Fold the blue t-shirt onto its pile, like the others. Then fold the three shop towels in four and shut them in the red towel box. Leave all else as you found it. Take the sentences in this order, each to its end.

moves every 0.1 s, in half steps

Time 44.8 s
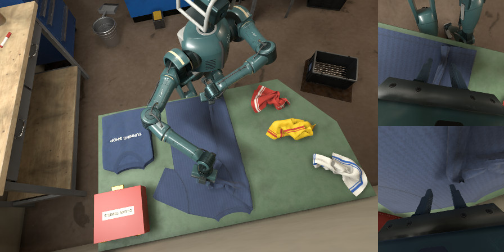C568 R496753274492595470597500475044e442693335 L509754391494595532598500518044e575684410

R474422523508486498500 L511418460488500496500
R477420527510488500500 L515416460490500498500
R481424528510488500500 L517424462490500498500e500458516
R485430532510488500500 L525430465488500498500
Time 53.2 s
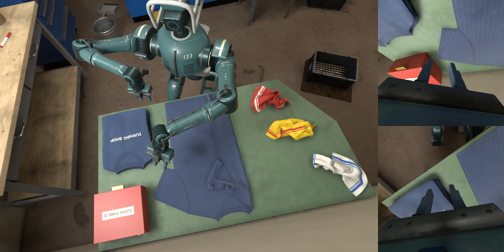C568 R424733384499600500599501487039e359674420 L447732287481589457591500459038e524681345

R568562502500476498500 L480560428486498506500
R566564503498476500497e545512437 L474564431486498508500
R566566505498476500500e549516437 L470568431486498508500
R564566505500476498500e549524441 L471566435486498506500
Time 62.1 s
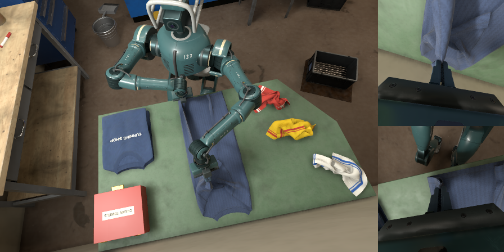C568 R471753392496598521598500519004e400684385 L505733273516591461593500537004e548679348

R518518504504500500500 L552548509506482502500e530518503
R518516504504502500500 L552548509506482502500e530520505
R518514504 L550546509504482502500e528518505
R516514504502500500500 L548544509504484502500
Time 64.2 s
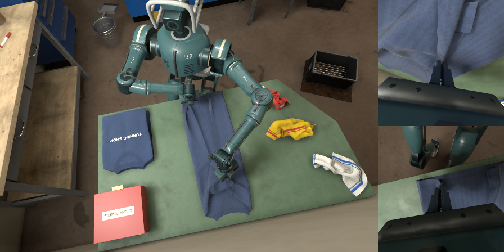C568 R480761394495597525598500519004e410689382 L531758278521594473578500563004e563690352

R512500506 L514502502
R516500506502500500500 L518502504
R518500506504500502500 L522502504
R518500506 L520504502
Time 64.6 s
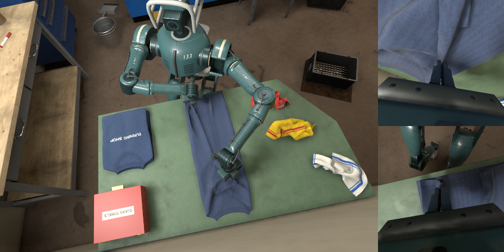C568 R484760395494596528598500519004e414690381 L536758279521594473578500563004e566691353

R514500504502500500500 L516504500e506496504
R510500504 L512502502
R504502502502500500500
hold
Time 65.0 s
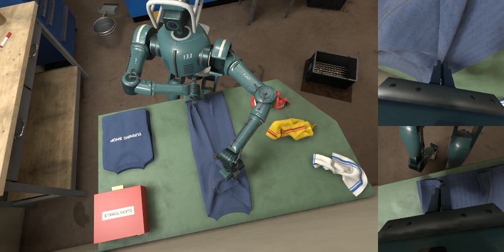C568 R486761396494596529598500519004e416691381 L538759279521594473578500563004e567690354

R500500500
hold
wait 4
R500502500500500500508 L500500500500500500508
hold
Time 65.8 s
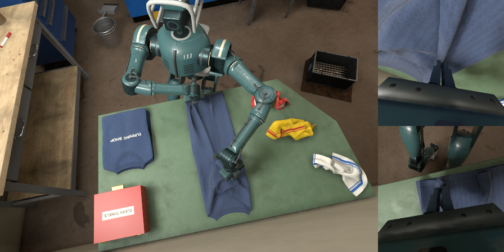C568 R486761396494596529598500519011e416691381 L537758279521594473578500563009e567690354

R500502500502500500512 L500502500500500500515
hold
R500500500502500500508 L500500500500500500508
L502500500
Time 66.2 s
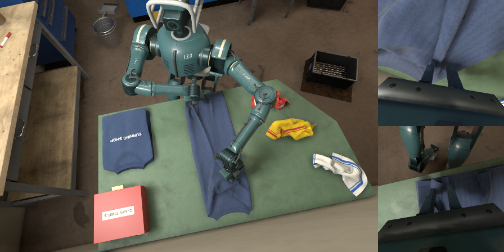C568 R486761396494595530598500519027e416692381 L537759279521594473578500563028e567690354

R502500500500500500506 L502500500500500500506
R508500502502500500500 L506500502
R516498502504500502505 L510498504500500500505
R524498501506500502500 L520496506
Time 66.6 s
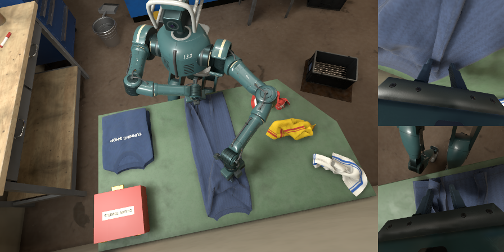C568 R488761396494594532598500519038e418692381 L539758279521594473578500562039e568690354

R526496499506500502503 L526494509
R520488492502500500500 L524488513502502502500
R510476482496500498500 L520478518504508502504
R503454470494500498500 L517460524506512504500
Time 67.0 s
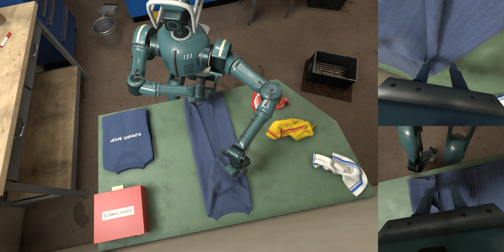C568 R492757393494594532598500519041e422692381 L544755283519595475580500559043e574690358

R501434458492500498503 L515442532506512504500
R499424452490500498500 L515432538506512504500
R495422452490500498500e496452510 L513432540506512504500e529482531
R491428454490500498500 L511434538506512504500
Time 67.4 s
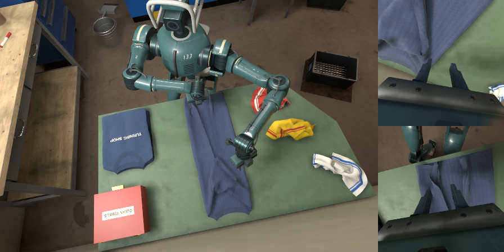C568 R492742384495596526598500519044e421683382 L547742290514596477585500552043e581687365

R487434456488500498500 L511438538506510502503
R479440454484500498500 L511440538506510502500
R469442453484500496500 L511438540506510502500
R457442453484500496500 L509438542506510502500
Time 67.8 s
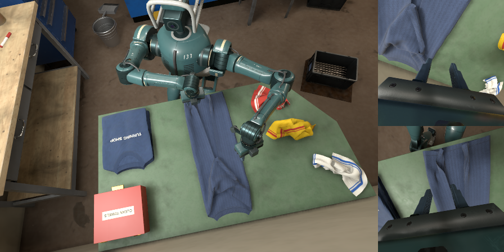C568 R486726373498599514598499519044e416676385 L550726299510597480590500544043e586686370

R449442453484500498500 L509438542506510502503
R443444453484500498500 L509436542506510502503
R441446453486500498500 L507438542504510502500
R449458463488500498500 L505450536504508500500
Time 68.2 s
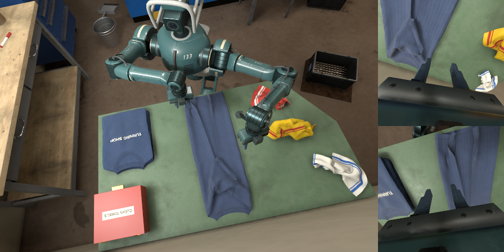C568 R475715364499600504598500519044e406670389 L551714308507598482593500538046e589685374

R465472475492500498500 L505466524504506500500e504488510
R482486488496500500500 L500484512
hold
hold
hold
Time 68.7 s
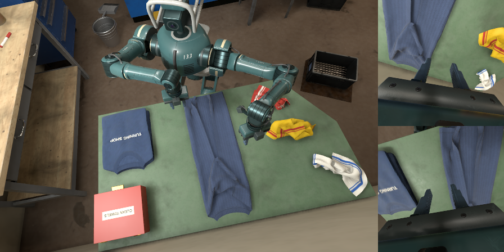C568 R470711360500600500598500519044e402668390 L551709311506598484594500535046e589683376

B500500501
B498500508
B494501520
R502500500 B490502534
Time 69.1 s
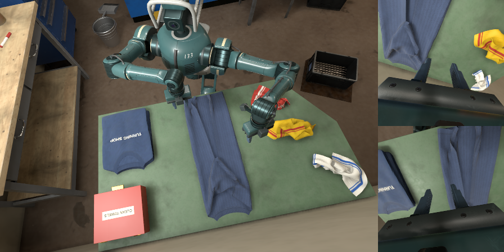C568 R475712361500600500597500523044e405668389 L557709315507598484592500539046e592683380

B487503547
B484503558
B482504566
B481504570
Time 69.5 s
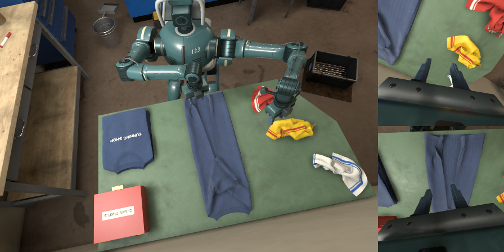C568 R495712369500600500591500541044e420668383 L585709339510598486583500555046e606683406

B481503572
L500500500 B481503570
B483503565
B485503557
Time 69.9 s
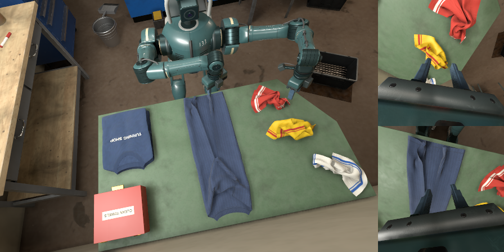C568 R516712381500600500581500559044e439668380 L610709371512598488570500571046e616683441

B487502547
B490502534
B495501520
hold
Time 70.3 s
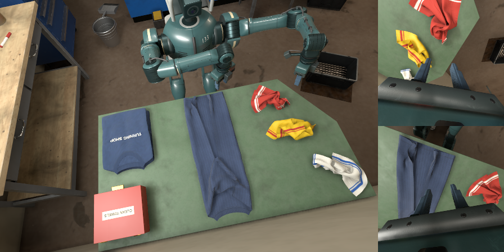C568 R523712388500600500575501566044e450668380 L618709386513598489563500578046e619683461

hold
hold
hold
R492500498500502500500 L482500502500504500500
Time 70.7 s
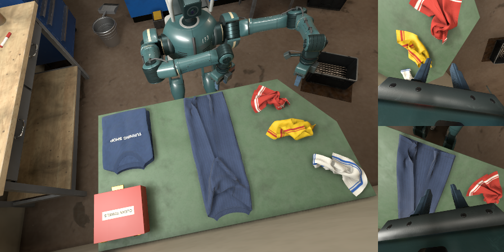C568 R523712388500600500576500566044e449668379 L617709385514598489564500577046e618683460

R480502496500506500500 L458502505502508502497
R466504497500510500500 L432504512504514502500
R458506495500512500500 L412508514506518504500
R454508495500514500500 L406512514506520504500
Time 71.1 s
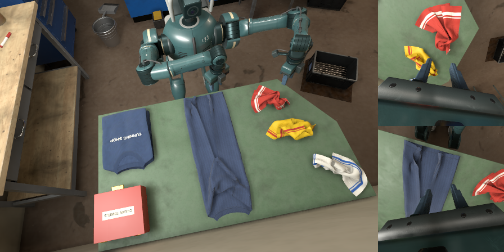C568 R515713387500600500580500559044e443669378 L601710388511599491572499569043e618683460

R454510497500514500500 L408514516506520504500
R454514501500514500500 L410518516506520504500e494484486
R456518501500514500497 L412522516506520506500e492482482
R456520501500514500500 L416524516506520506500e492486478
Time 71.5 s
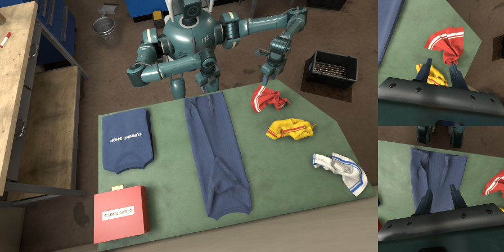C568 R505716387500600500586500550041e432670376 L581715391507600494582498558043e617680456

R456520503500514500500 L418526516504520506500e491488476
R458524505500514500500 L418528518504520504500
R458526505502514500500 L420530520506520504497
R458526505502514502500 L424532518506520504500
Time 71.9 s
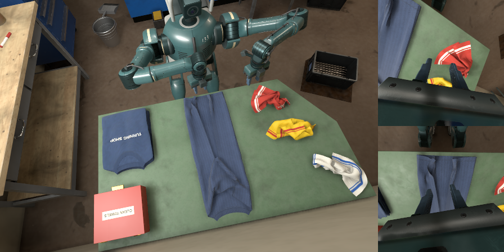C568 R496721388500600500591500541041e423672376 L563721395503600497590499544043e615677450

R460528507500514500497e460506505 L426532518506520506500
R460530507500512500497 L428532518506518506500
R460530507500512500500 L430534518504516504500e479484460
R460536509500512500500 L434540517502514502500e477482459
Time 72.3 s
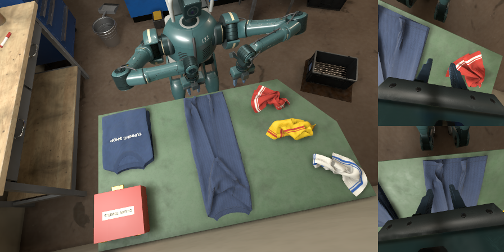C568 R488727389500600500595500533038e414674377 L549727399500600500594500533040e611674441

R460544513500510500500 L436546519500512500500
R462554515500510500500 L438554519500510500500
R462562517500510502500 L440562519500510502500
R464568519500510500500 L442566519500510502500
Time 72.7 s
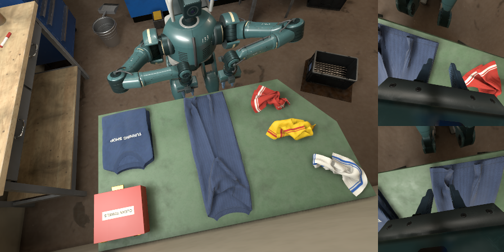C568 R479739393500600500597500525038e406680377 L535739403500600500597500525040e604673430

R464568519500510500500 L446566519500510500497
R470556517500508500500e480522502 L458554515500508500500e465506453
R482538512 L474538509
R492518506500502500500 L488518504500502502500
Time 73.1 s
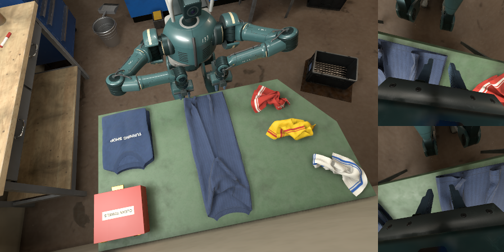C568 R473751397500600500598500519038e401685377 L526752407501600501598499519037e597675419

L496504502
hold
hold
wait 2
R502506500 L500506498
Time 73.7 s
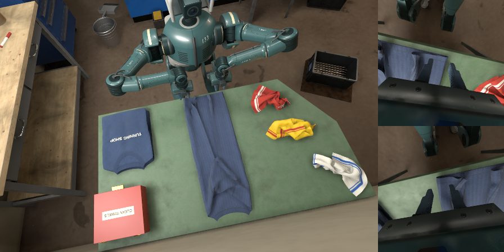C568 R473752397500600500598500519038e401686377 L526752407500600500598500519037e597675418

R504512500 L500512496
R506520500 L500520494
R510524502 L498524492
R512528502 L498526492
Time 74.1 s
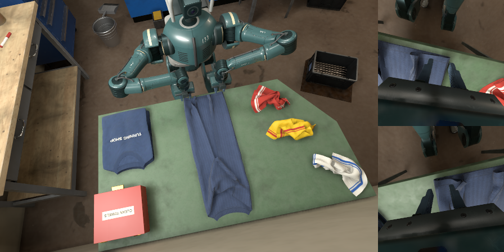C568 R475756397500600500598500519038e403688376 L525756405500600501598500519037e596677417

R510528502 L498528494
R510528502 L500528492
R510526502 L500526492
R508520500 L500520494
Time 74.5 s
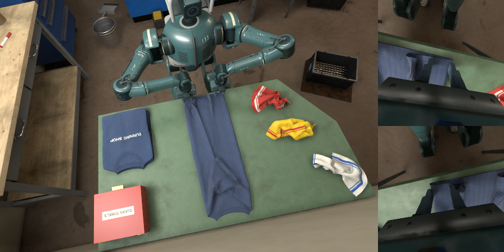C568 R476762397500600500598500519038e406692374 L525762404500600501598500519037e595681414

R504514500500500500497 L498514496
R502508502500500500496
hold
R498504500500500502503
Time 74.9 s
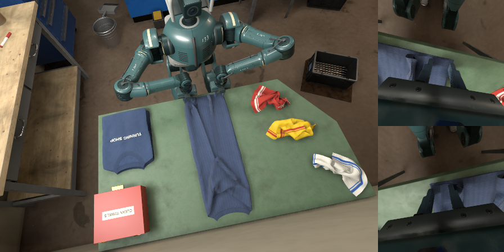C568 R477763397501600500598499519034e407692374 L525763403500600501598500519037e595682413

hold
hold
R500504500500500500500
hold
hold
L500504500
L500506500
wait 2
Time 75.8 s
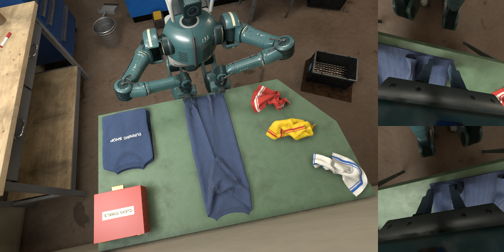C568 R477763397500600500598500519037e407692374 L525763403500600500598500519037e595682413

R502504502500500502492 L498506500500500500493
R504504502500500502490 L496506498500500500490
R504504502500500500490 L496506498
R502504502500500500490 L496506500500500498490
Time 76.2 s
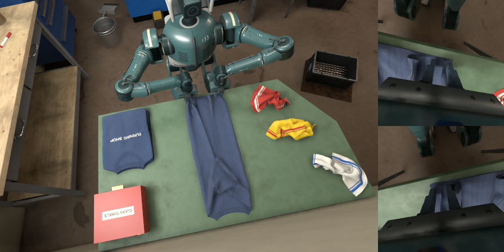C568 R478763397501600499598499519021e408692373 L524763403500600500598500519023e594682413

R504506502 L496506500500500498490
R504506502502500502493 L496506500500500500493
R504506502 L496506498
R504506502500500500494 L496506498500500500494
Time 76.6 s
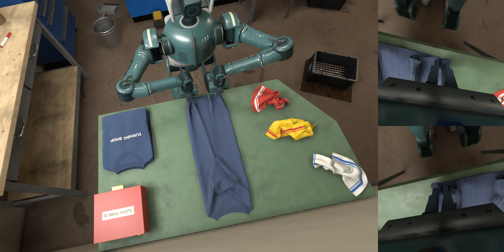C568 R479763397500600500598500519008e410692373 L523763403499600500598501519008e593682412

R506506502500500500494 L494506500500500498494
R508506502 L494506500
L494506500502500500500
hold
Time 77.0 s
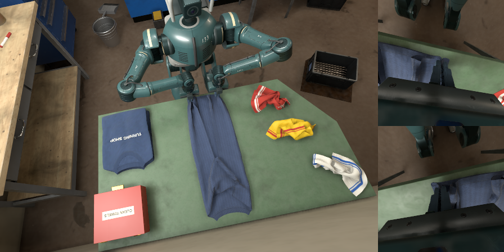C568 R480763398500600500598500519003e411692373 L522763403500600500598500519004e592682411

hold
L500506500
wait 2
R502496494 L502494494498500500500
R502482484498500500500 L504482486e502482508
R503464472494500498500 L505464476496500500500
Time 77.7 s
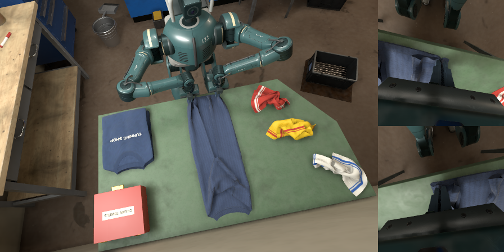C568 R480762397500600500598500519003e411691373 L522762402500600499598500519003e592680412

R503450464494500498500e488462510 L507448468494500498500
R503444458492500498500e484464510 L509444462492500498500
R503446456492500498500e488472510 L509446460492500498500
R503448454490500498500 L509448458490498498500
